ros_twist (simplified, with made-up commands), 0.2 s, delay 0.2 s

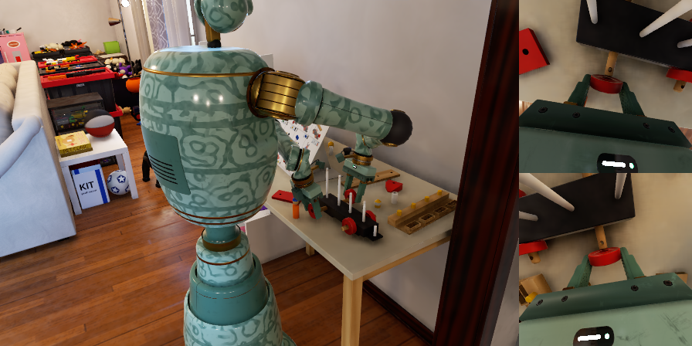R 425 -206 37, -26 7 -96, 26 96 0, 51. L 264 -161 32, 26 -6 -96, -27 -96 -1, 51. Base. Camera -612 -880 711, 61 67 -43, 72 -69 -6

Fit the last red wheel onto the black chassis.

right_twist: {linear: {x: 0.000, y: 0.000, z: 0.000}, angular: {x: 0.00, y: 0.00, z: 0.00}}
right_gripper: {position: 0.041}
left_twist: {linear: {x: 0.019, y: -0.004, z: 0.002}, angular: {x: 0.00, y: 0.00, z: 0.00}}
left_gripper: {position: 0.041}
cmd_vel: {linear: {x: 0.000, y: 0.000}, angular: {z: 0.00}}
